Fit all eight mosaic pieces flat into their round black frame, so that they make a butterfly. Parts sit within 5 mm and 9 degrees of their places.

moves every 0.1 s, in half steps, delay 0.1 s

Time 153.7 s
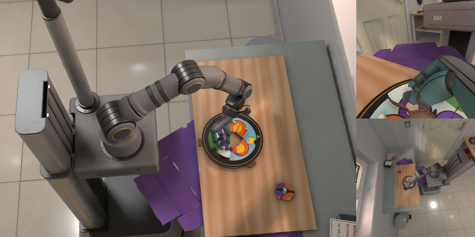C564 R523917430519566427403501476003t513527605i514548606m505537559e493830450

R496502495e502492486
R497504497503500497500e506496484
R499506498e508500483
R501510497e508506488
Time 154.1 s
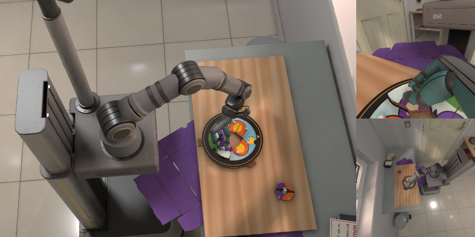C564 R522918430519567428403503477003t513527605i514548606m505537559e493829449

R502512499e508510488
R499512498e508512490
R499510498e506508489
R497510499500498500500
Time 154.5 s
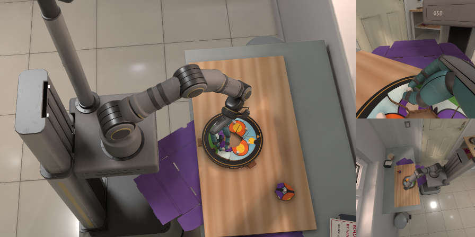C564 R523920430519567428403503477003t513527605i514548606m505537559e494830447

hold
R499504498
hold
hold
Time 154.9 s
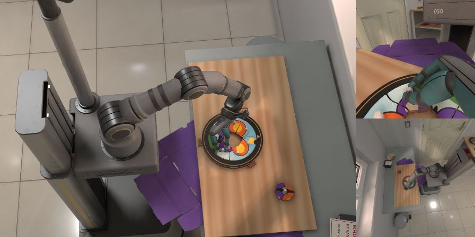C564 R522921430520567428403503476003t513527605i514548606m505537559e495831446

hold
R499498498i500498499
Rt500502500i500499500
Rt500499500i500501500
hold
R499496498t500498500i500502500
R499492498t500498500i500502500
R501482497t500496500i499504500
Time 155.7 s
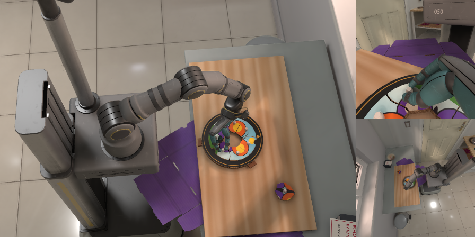C564 R522921429520567428403503476006t513525605i514550606m505537559e495831446

R503472497500498500500t500493500i499509500m500500502
R514460487500488500500t500495500
R528454474498476501500
R548462456498464501500m500500501
